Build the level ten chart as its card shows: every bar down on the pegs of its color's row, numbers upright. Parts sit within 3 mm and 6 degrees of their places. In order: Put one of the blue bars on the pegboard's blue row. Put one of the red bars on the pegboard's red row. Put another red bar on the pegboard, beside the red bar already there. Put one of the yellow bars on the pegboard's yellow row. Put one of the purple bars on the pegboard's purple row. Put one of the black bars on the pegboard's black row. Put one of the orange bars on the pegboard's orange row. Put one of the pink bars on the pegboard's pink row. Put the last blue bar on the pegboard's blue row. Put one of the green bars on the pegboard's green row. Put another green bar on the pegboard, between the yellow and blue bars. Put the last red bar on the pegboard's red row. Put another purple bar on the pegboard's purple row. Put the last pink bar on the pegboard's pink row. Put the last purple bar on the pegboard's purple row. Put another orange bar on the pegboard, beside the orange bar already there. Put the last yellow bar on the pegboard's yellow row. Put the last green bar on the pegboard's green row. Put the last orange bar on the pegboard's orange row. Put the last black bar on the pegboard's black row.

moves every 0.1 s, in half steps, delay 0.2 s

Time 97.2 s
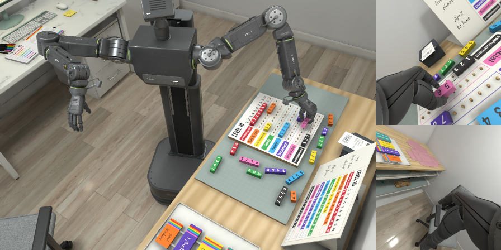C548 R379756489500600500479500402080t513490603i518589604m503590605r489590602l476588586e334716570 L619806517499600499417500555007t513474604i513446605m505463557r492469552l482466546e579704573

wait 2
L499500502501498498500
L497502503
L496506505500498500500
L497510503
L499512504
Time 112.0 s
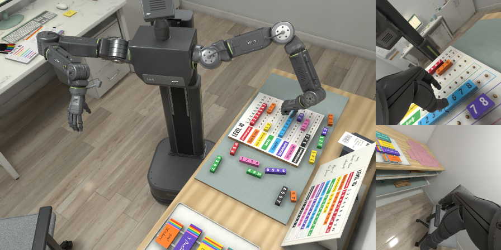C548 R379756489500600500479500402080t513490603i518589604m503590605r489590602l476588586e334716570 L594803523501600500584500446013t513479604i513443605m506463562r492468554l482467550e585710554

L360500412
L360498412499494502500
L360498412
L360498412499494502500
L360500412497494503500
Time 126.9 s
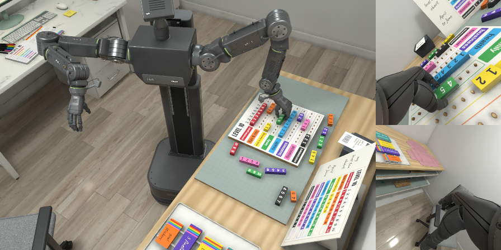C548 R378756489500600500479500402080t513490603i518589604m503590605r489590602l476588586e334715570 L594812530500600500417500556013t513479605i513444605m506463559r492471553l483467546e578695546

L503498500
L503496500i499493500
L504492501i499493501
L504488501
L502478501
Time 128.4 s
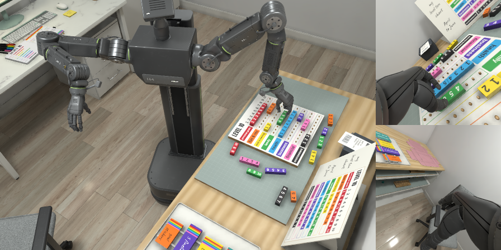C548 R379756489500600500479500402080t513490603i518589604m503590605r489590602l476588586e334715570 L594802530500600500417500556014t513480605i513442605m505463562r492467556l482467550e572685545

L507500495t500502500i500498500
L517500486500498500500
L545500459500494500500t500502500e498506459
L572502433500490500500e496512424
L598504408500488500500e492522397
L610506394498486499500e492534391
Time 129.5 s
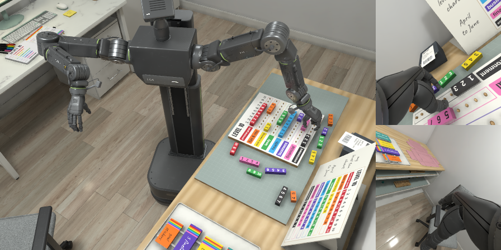C548 R379756489500600500479500402080t513490603i518589604m503590605r489590602l476588586e334716570 L624804501499600500410499545017t512482605i513440605m505463562r492467556l482467550e571695519

L530498473e500520482
Le499510489
hold
hold
hold
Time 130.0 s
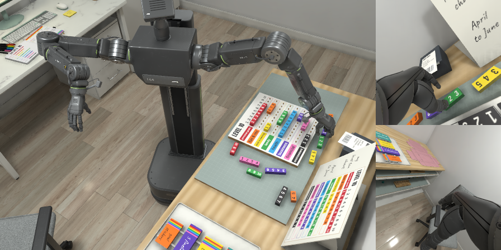C548 R379756489500600500479500402080t513490603i518589604m503590605r489590602l476588586e334715570 L632804494500600500409500542017t512482605i513440605m505463562r492467556l482467550e571699515

hold
L499518504
L499538504e502534476
L499550504e505544473
L499546502e505542475
L499536502
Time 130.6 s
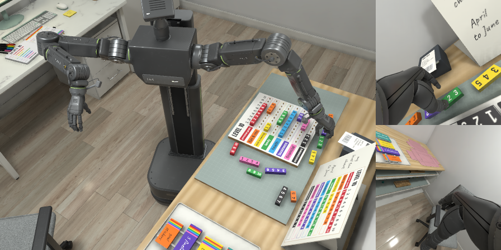C548 R379756489500600500479500402080t513490603i518589604m503590605r489590602l476588586e334716570 L632809494500600500409500542017t512482605i513440605m505463562r492467556l482467550e572703512

L499524502
L497514503
hold
hold
hold
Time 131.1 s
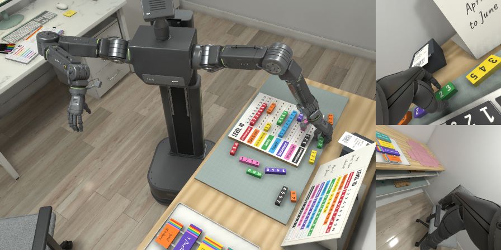C548 R379756489500600500479500402080t513490603i518589604m503590605r489590602l476588586e334715570 L632815494500600500409500542017t512482605i513440605m505463562r492467556l482467550e573708510

Lt500496500i500502500
L500500503t500494500i500504500
Lt500494500
L500502503t500495500i500504500
Lt500496500i500504500
L499500502i500504500
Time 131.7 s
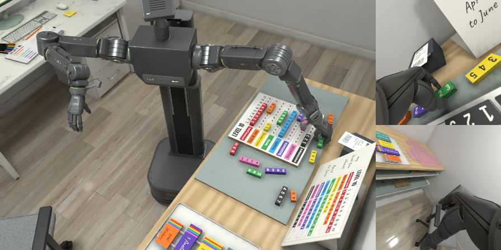C548 R379756489500600500479500402080t513490603i518589604m503590605r489590602l476588586e334715570 L632815494500600500409500542010t513476605i513443605m505463562r492467556l482467550e573709510

Lt500498499i500501499
Lt501494498i501505498m500500499r500499498l500500499
Lt501491497i501508498m500500497r500500497l500500498
Lt501492498r500502500
Lr500502500
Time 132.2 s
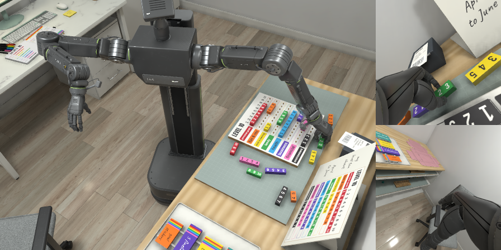C548 R379756489500600500479500402080t513490603i518589604m503590605r489590602l476588586e334715570 L632816494500600500409500542007t513474604i513445605m505463561r492466554l482467549e573709510

Lr500502499
Lr500502499
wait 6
L499476502
L499452502
L497434503500504500500
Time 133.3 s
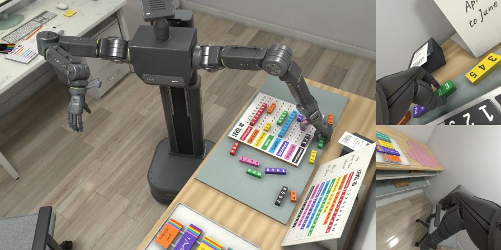C548 R379756489500600500479500402080t513490603i518589604m503590605r489590602l476588586e334715570 L632814494500600500409500542007t513474604i513445605m505463559r492470554l482467548e573708510

L492436506500512500500
L480452512500536500500
L469472516500564500500
L458490519499584502500e532482595
L451498521499596502500e528496576
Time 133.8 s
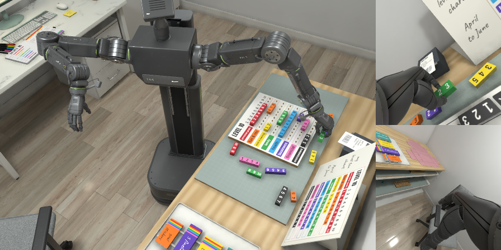C548 R378757489500600500479500402080t513490603i518589604m503590605r489590602l476588586e334715570 L628803496501600500422500563007t513474604i513445605m505463559r492470554l482467548e573697519

L447502523499600502500e517504543
L444502523502602501500e511510515
L444502523502604501500e508516499
L445500525502604501500e506518492
L448500524500604503500e506520490
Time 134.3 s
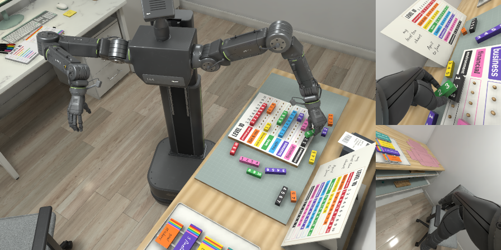C548 R379756489500600500479500402080t513490603i518589604m503590605r489590602l476588586e334715570 L618803500501600500479500598007t513474604i513445605m505463559r492470554l482467548e577697529

L447500526500602503500e506520487
L447500523500602503500
L447500523502602501500
L449500523502604501500
L448500524502604501500
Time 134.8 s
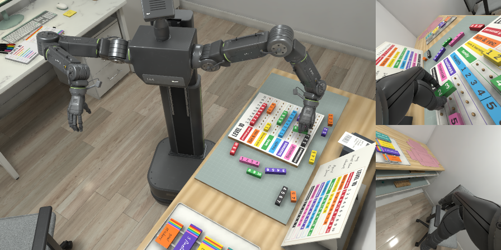C548 R379756489500600500479500402080t513490603i518589604m503590605r489590602l476588586e334715570 L607803504501600499553500585007t513474604i513445605m505463559r492470554l482467548e578701527

L448500524502602501500
L448498522500602500500
L448498522499602502500
L448500522502604501500e480490465
L448502522502602501500e475488461
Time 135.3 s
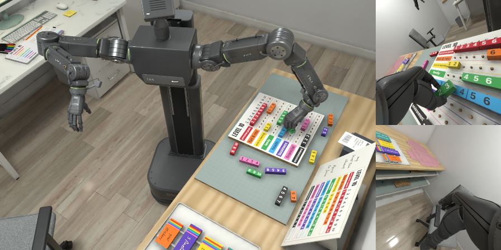C548 R379756489500600500479500402080t513490603i518589604m503590605r489590602l476588586e334715570 L595803509501600499599500516007t513474604i513445605m505463559r492470554l482467548e576701523

L449504520502600501500e472486458
L455508520502588501500
L463508516500572500500
L475508511500548500500
L486504507500526500500
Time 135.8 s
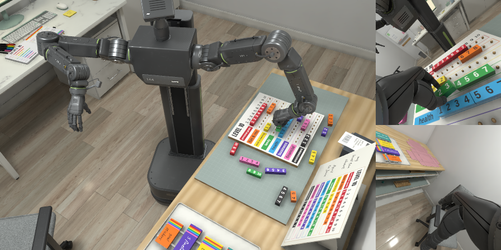C548 R379756489500600500479500402080t513490603i518589604m503590605r489590602l476588586e334715570 L585805513500600500588499452007t513474604i513445605m505463559r492470554l482467548e571698516

hold
L497500503500504500500
hold
hold
hold
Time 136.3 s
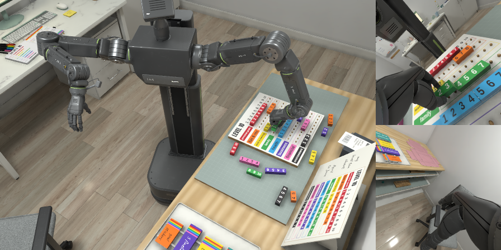C548 R379756489500600500479500402080t513490603i518589604m503590605r489590602l476588586e334715570 L584805514500600500584500445007t513474604i513445605m505463559r492470554l482467548e570697515

L500500500
L500502497500502500500
L500506497
L498510499
L500512503500502500500
L500514503
L500514503
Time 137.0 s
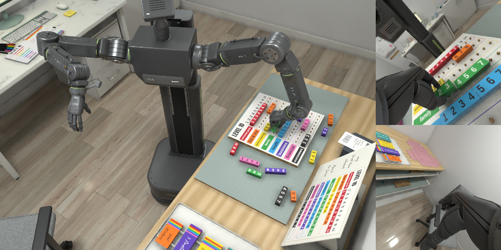C548 R379756489500600500479500402080t513490603i518589604m503590605r489590602l476588586e334715570 L584807513500600500583500444007t513474604i513445605m505463559r492470554l482467548e571699514

L500512503
L500512503
L499512502
L499512502
hold
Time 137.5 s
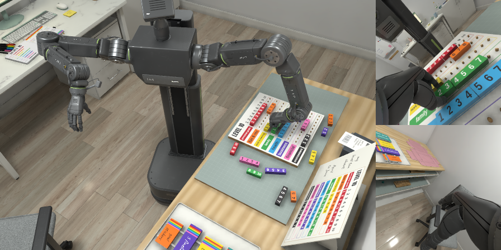C548 R379756489500600500479500402080t513490603i518589604m503590605r489590602l476588586e334716570 L584810513500600500583500444007t513474604i513445605m505463559r492470554l482467548e572701514

hold
hold
L497498503t501495499i501505499r500501500
Lt500499500i500501500r500501500
L497496503t500501500i500499500r500499500
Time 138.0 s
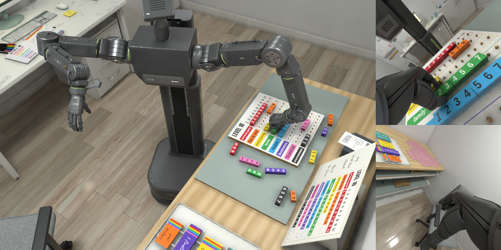C548 R379756489500600500479500402080t513490603i518589604m503590605r489590602l476588586e334715570 L584811513500600500583500444007t513474604i513445605m505463559r492470554l482467548e572702514

L497494503t500501500i500499500r500499500
L497492503t500502500i500498500
L497488503i500498500
L499478504
L499468502i499500500
